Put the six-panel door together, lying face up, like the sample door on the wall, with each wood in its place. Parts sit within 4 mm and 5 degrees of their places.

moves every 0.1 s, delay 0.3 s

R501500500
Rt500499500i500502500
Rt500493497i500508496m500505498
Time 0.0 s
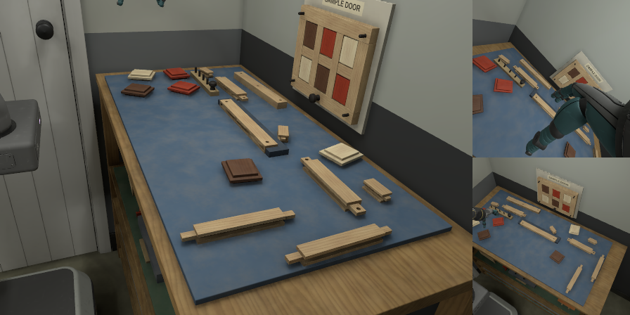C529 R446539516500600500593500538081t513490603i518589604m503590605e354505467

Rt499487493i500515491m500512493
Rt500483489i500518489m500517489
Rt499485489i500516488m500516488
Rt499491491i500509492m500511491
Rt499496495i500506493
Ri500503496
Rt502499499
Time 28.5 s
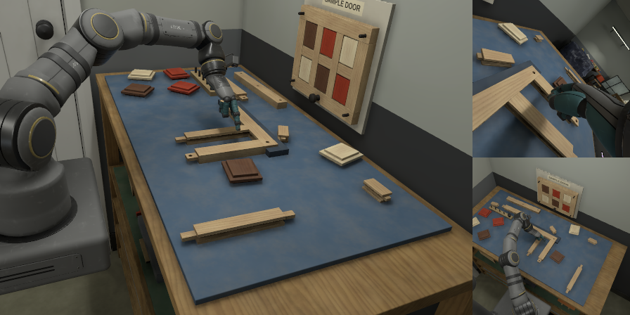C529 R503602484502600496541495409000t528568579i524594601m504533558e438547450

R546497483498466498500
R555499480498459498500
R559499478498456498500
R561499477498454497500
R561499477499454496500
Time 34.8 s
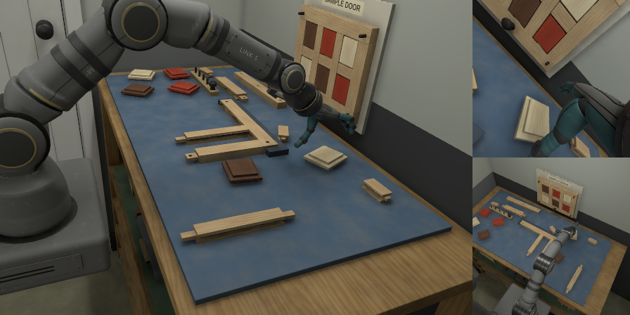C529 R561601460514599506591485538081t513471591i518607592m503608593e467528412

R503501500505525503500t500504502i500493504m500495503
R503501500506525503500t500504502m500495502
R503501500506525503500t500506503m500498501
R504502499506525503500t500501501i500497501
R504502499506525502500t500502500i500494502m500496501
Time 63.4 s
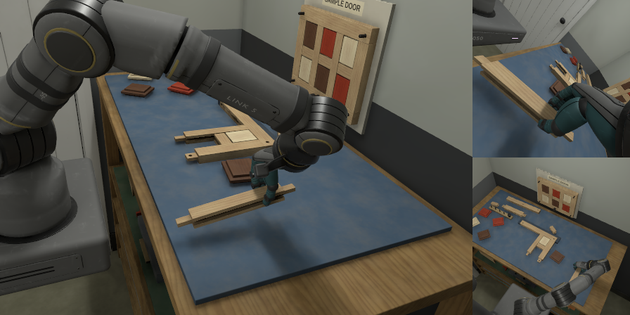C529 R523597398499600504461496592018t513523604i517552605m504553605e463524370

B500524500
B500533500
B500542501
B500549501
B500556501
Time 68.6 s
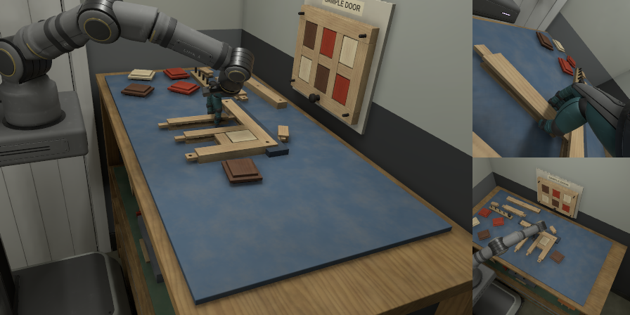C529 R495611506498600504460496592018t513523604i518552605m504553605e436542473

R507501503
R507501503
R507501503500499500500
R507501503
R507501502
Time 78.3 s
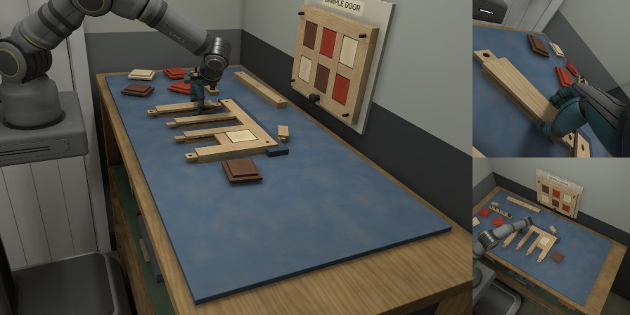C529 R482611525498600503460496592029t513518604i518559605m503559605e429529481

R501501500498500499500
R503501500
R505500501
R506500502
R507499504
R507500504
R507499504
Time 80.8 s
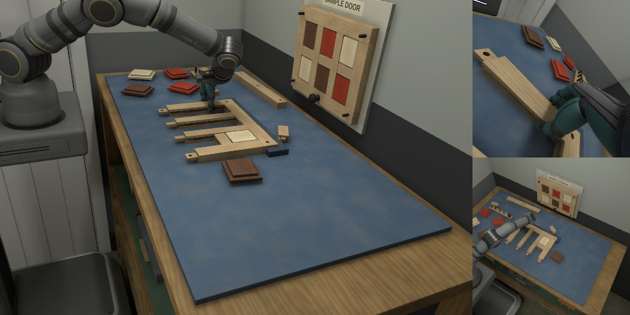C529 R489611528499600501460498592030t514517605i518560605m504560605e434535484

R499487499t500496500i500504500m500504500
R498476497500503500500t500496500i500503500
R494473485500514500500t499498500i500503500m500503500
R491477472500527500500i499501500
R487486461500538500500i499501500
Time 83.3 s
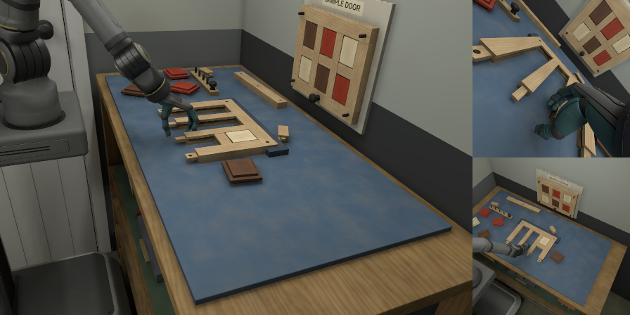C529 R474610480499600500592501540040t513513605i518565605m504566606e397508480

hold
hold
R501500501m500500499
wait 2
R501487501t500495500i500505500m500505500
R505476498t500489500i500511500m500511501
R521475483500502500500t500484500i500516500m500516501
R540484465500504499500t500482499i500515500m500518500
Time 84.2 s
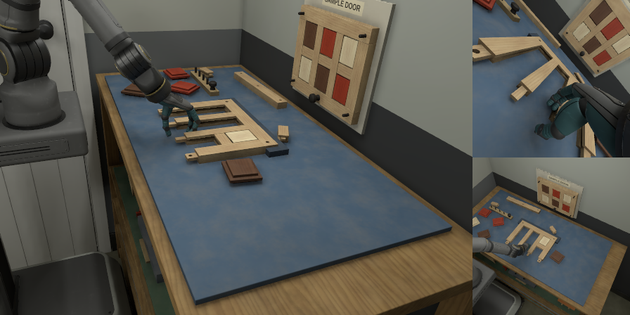C529 R474610480499600500592501540040t513513605i518566605m504566605e397508480

R555493450500506499500t500484498i500515498m500515499
R562498442500506499500
R564500439500507499500
R564501439500507499500
R560502443500506499500
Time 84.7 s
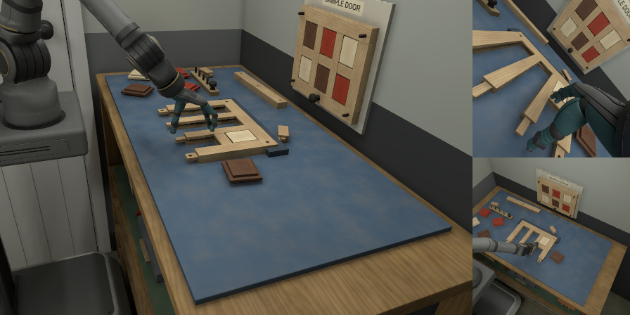C529 R486603469500600500593500536081t513491604i518588605m504588605e400510477

R553502450499505499500
R541504462499504499500
R528505474499503499500
R516505486
R508502493500501499500
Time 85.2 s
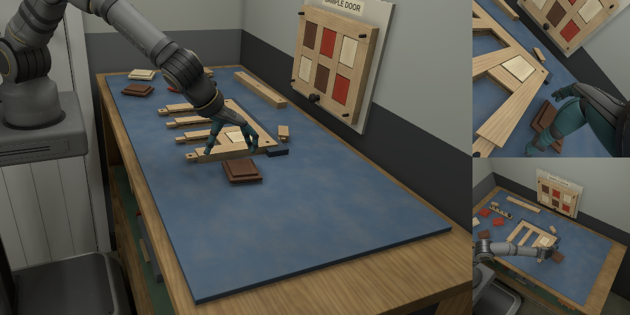C529 R509603446500600501596500529081t513488603i518590604m504590605e418523466

R503501498
hold
hold
R500509500t500503501i500496501m500498500
R500517500t500505502i500494502m500496501
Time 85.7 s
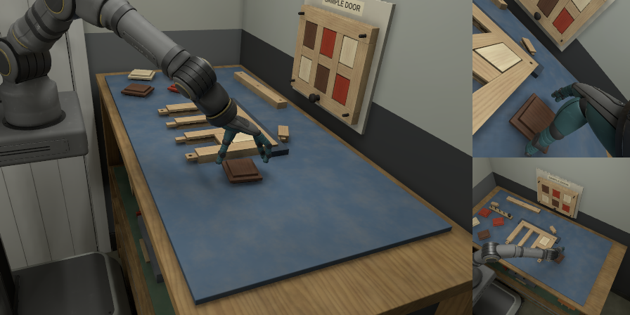C529 R514604440501600500596499527081t513488603i518590604m504590605e424530463

R500521500i500496501
R500518500i500496500m500494500
R500511500500500499500t500505500i500495500
R500506500t499505500i500495500m500495500
Rt499505500i500495500m500495500
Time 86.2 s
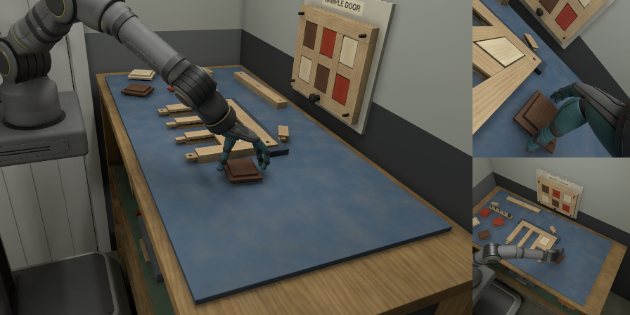C529 R514609440501600500596499526081t513493604i518585605m504587605e424531462

Rt500505500i500495500m500495500
Rt500499500i499500500m500495500
Rt500504500i500498500m500499500
Rt500510501i500494501m500499500
Rt500516501i500491501m500497500
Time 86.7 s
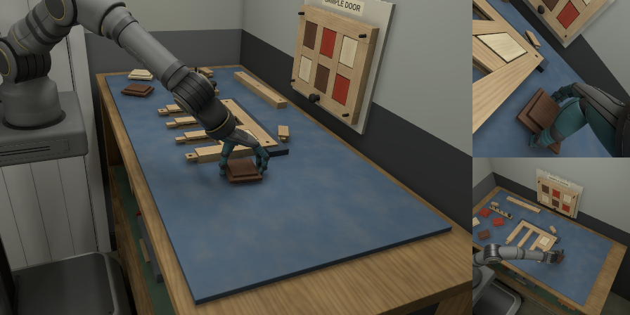C529 R514611440502600501596498526070t513497604i518579605m504580605e425532461

Rt500516501i500490501m500495500
Rt501516501i500489501m500494500
R500493501
R500481501
R493471506500495500500
R481466515500486500500
R466471527500475500500
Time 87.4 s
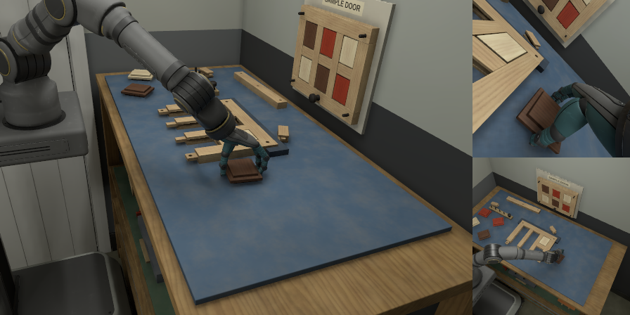C529 R514611440502600501596498526068t513499604i518579605m504579605e425532461

R451481539500465501500
R442491547500458501500
R437497551500455501500
R435499552500453500500
R434500553501453501500
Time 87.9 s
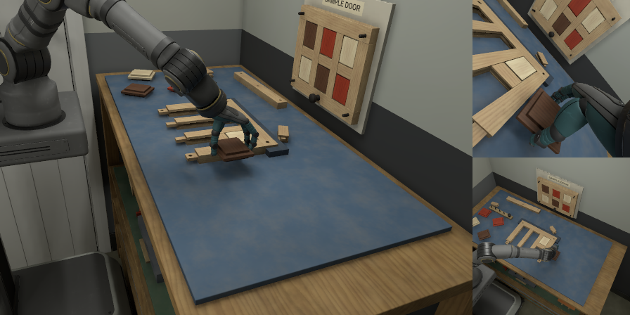C529 R506600447502600501589498546068t513499604i518579606m504579605e418524463

R434500553501452501500
R434500553501452501500
R434500552501452501500
R433500552500453501500
R436502551500454501500
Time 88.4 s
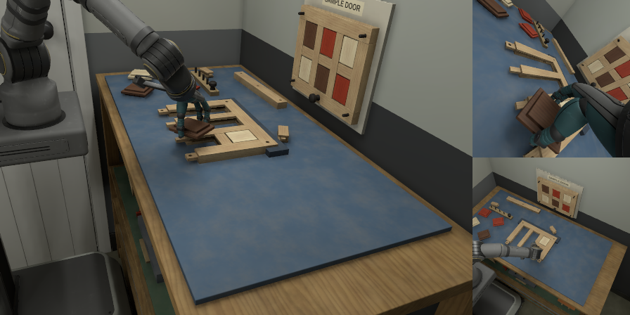C529 R484600466501600501551499586068t513499604i518579606m504579605e408516467

R440506548500457501500
R452514540501464501500
R469523528501475501500
R485527517501486501500
R496527508
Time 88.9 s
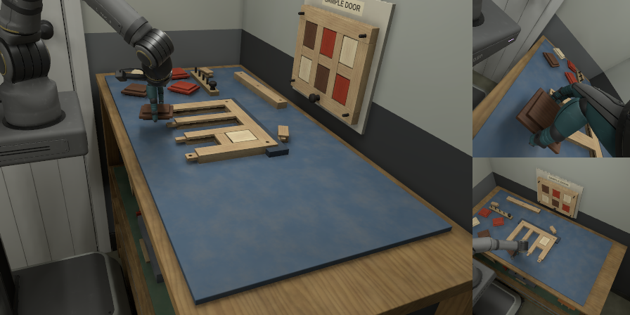C529 R456600490500600501483499599068t513499604i518579606m504579605e400510476

R500521504
hold
hold
hold
hold
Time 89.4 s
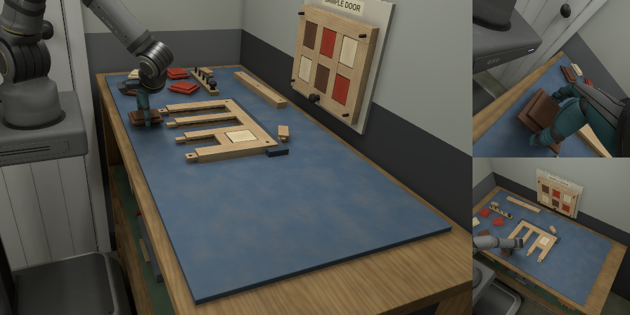C529 R449609497499600502462498592068t513499604i518579606m504579605e404512475

R501500500
R503500501500499500500
R505500501i499490500
R507500502
R507500503
R507500503
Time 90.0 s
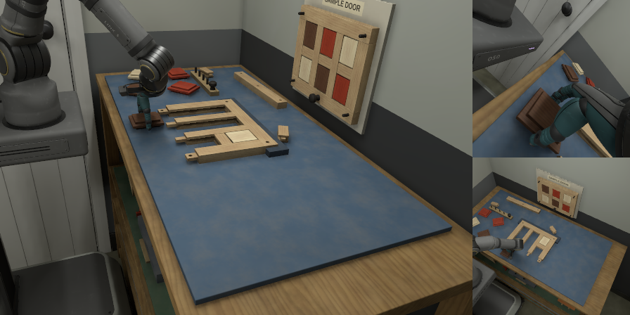C529 R449611498499600502461498592068t513499604i518579606m504579605e405512475

R507499503
R505499502
hold
hold
hold
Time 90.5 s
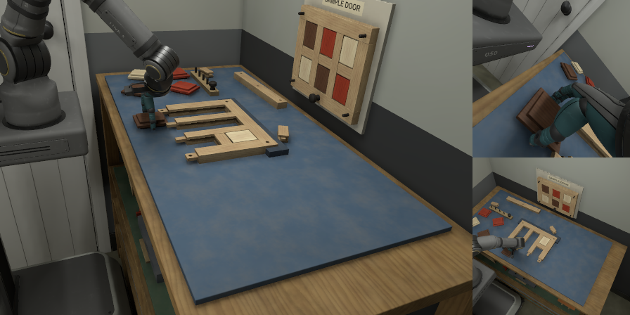C529 R452611498499600502461498592068t513499604i518579605m504579605e407513474

R502500501t500512501i499492501m500496500
R503500501t500504500i500497500m500499500
R504500502t500499500i500501500m500501500
Rt500499500i500501500m500501500
R497498498502500501500t500498500i500502500m500502500
R490497494504500502500t500498500i500502500m500503500
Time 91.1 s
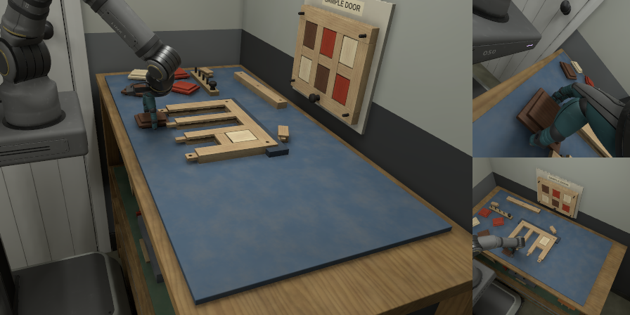C529 R453611499499600502461498592069t513498604i517579605m503580605e408514474

R481495489508499504500t500495500i500506500m500506500
R475494485511499506500t500495499i500507499m500507500
R471494484513499506500
R469494485513500506500t500499500
R472496496i500501500
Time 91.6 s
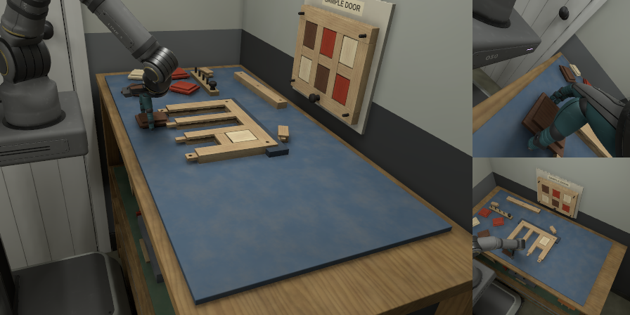C529 R450610497497600507461492592080t513493604i517585605m503585605e407513474

R477498508505500503500
R483499521
R488500527
R496499527
R505500523
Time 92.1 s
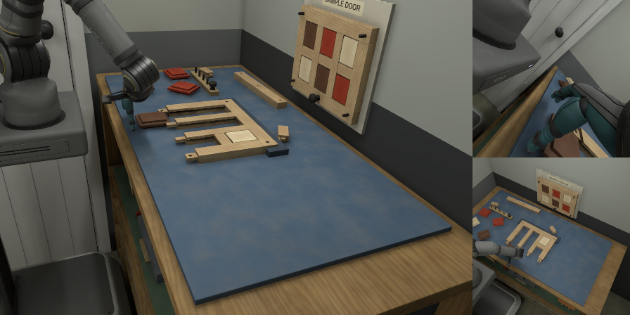C529 R438608496492598520461478590081t513491604i517589604m503588605e403512472

R517499520
R529500518
R540500520
R547500523
R551500525
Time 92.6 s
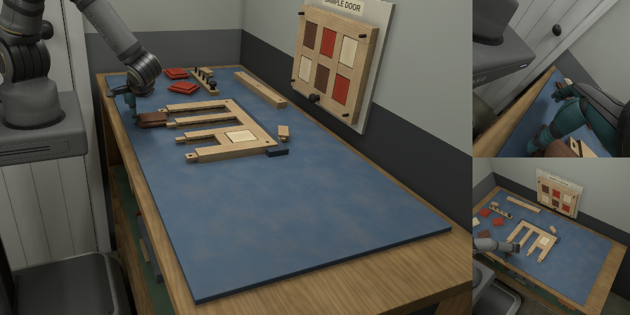C529 R438608505491597520461478589081t513491604i517588604m503589605e403511475

R552500525
R553500525
R552500525
R552500525
R549500524
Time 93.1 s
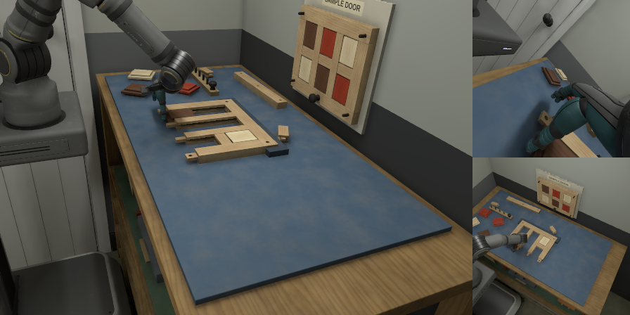C529 R456608513490597520461477589081t513491604i517588604m503589605e415518472

R541500520
R531500515
R519500509
hold
R504500501
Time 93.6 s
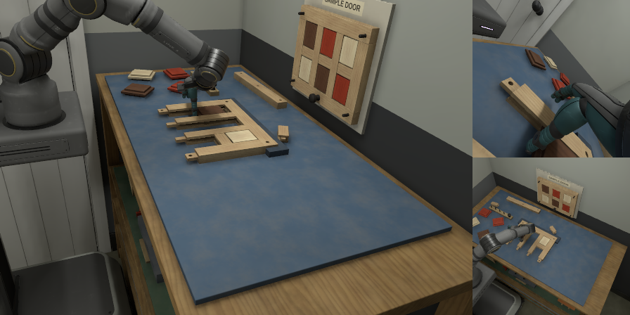C529 R478608523490597520461477589081t513491604i517588604m503589605e428530475

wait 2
Rt498500500
R498495499t497497499i500502500m500502500
R494486497
R491475503499503499500t497497499
R488466514498509499500
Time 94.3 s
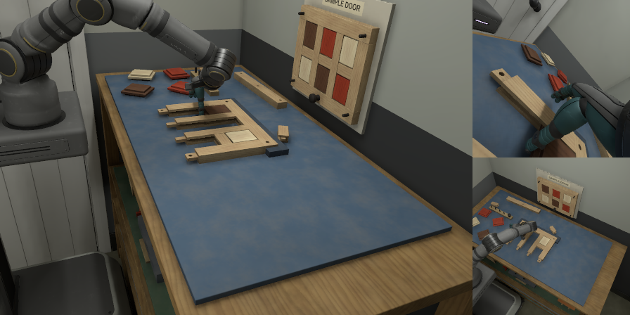C529 R481609524491597521462477590081t514491604i517588604m503589605e431533476

R484468534495519499500t501500500
R479480555492530498500
R475493569490539498500
R472502576489543499500
R473506574489543500500
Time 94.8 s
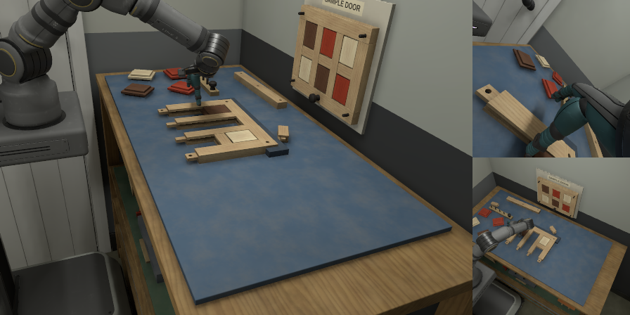C529 R479601526493598520466479592081t512488603i517588604m503590605e424525477

R476509567490539501500
R481512553493531501500
R488515536496520500500
R494515519499511500500
hold
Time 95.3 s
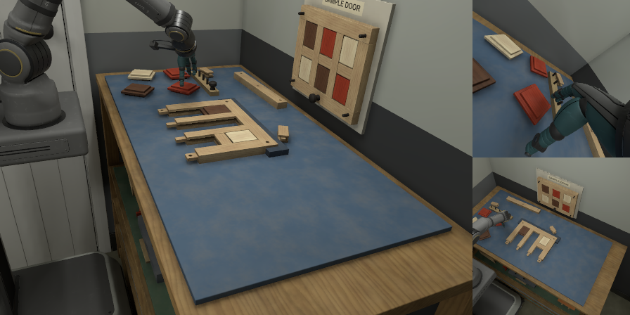C529 R469600555500600505522495597081t513488603i517588604m503590605e410513491

hold
hold
R500500500
hold
R500502500t500503501i500497501m500497500
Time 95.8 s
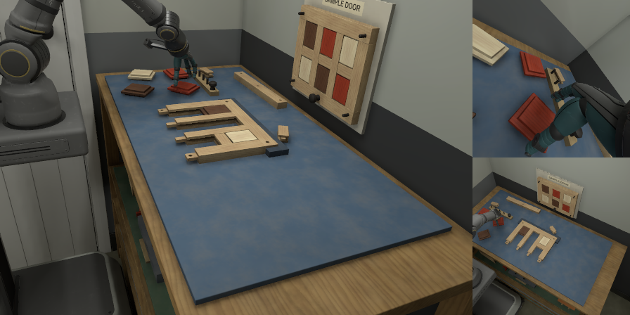C529 R466604564500600502540498592081t513488603i517588604m503590605e410513497

R500509500t500505502i500494501m500494500
R500517500500499500500i500495501m500495500
R500520500i500498500m500495500
R501518500t500505500m500495500
R501512500t500505500m500495500
Rt500505500i501508498m500495500
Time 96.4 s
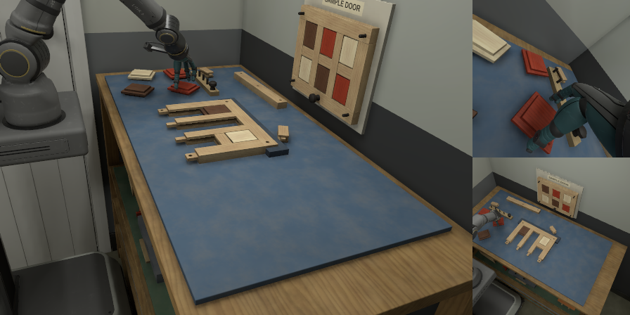C529 R466608565500600502539498592078t513493604i517580607m503585605e411514497

Rt500499500m500495500
Rm500495500
Rt500506501i499500500m500499500
Rt500514501i500495501m500499500
Rt500519501i500491502m500498500
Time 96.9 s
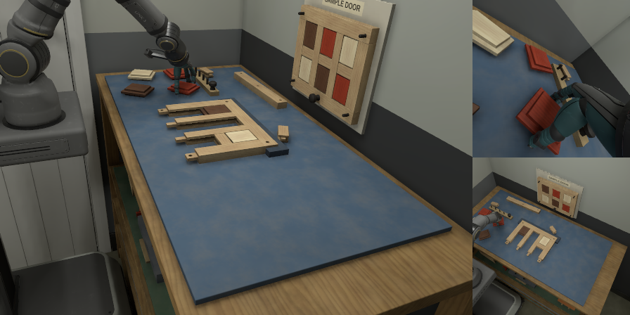C529 R466611565500600502539498592075t513495604i518586605m503579605e414516496

Rt500515501m500494500
Ri500494502m500490500
hold
R500493499
R500481499
R500471490500498499500
R499466473500493499500
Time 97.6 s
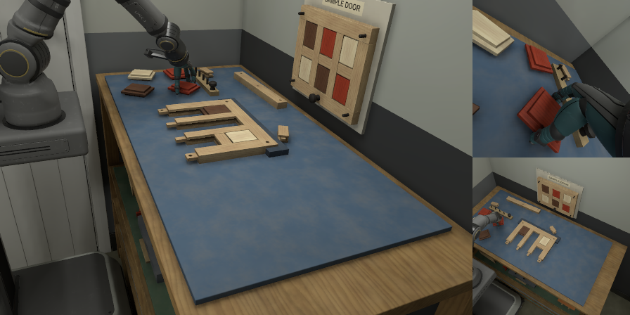C529 R466611565500600502539498592069t513500605i518582606m503580605e414516496

R498472452500488500500
R496482434500483500500
R495492423500480501500
R494497418500478501500
R494499416500477501500
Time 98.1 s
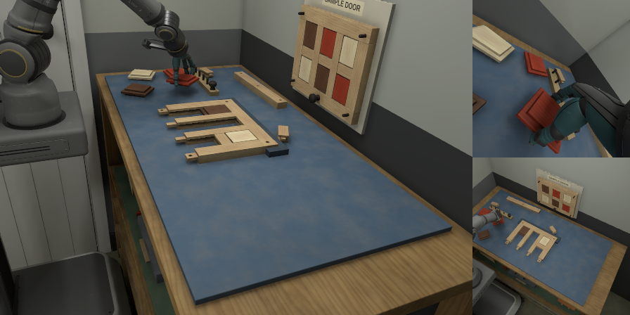C529 R466602558501600502533498594069t513499605i518582607m503580605e407512493

R494499415500477500500
R494500415500477500500t499514501i499495501m501492500
R494500415500477501500
R494500414499477501500
R494500414499477501500
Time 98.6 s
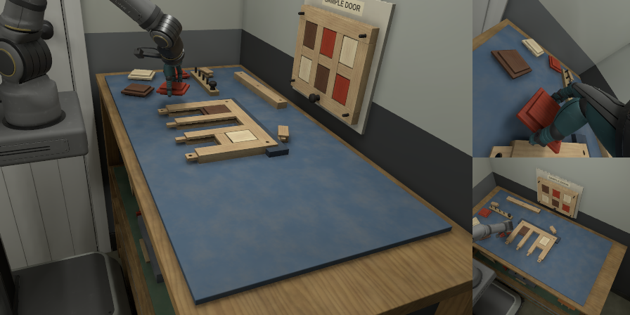C529 R463600527501600502505498600069t513499605i518582607m503580605e401509485

R494502416499478501500
R495506421500479501500
R497514435500483501500
R500524456499488501500
R502529476499493500500
